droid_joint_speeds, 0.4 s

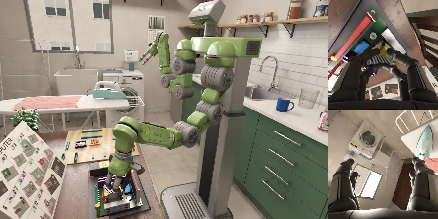R joints 72 -5 96 75 115 154 -4, 222 -631 1231, 24 -75 -62, 74 56 -39, 126, tips 18 -74 147, 18 74 147, -18 74 147, -18 -74 147. L joints 24 9 45 62 64 -140 -96, 557 362 841, 16 -10 -98, 64 77 3, 12, tips 19 14 147, 18 -14 146, -18 -7 144, -18 5 143. Torso joints 638. Base. Camera 583 984 1381, -29 -90 -34, -96 29 4

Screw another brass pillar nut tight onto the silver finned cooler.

[0.00, 0.00, 0.00, 0.00, 0.00, 0.00, 0.00, 0.00, 0.000, 0.000, 0.000, 0.000, 0.000, 0.000, 0.000, 0.000, 0.000, 0.000, 0.000, 0.000, 0.02, 0.28, -0.12, -0.28, 0.63, -0.70, -1.61, 1.00, 0.000, 0.000, 0.000, 0.000, 0.000, 0.000, 0.000, 0.000, 0.000, 0.000, 0.000, 0.000, 0.000, 0.000, 0.000, 0.000]
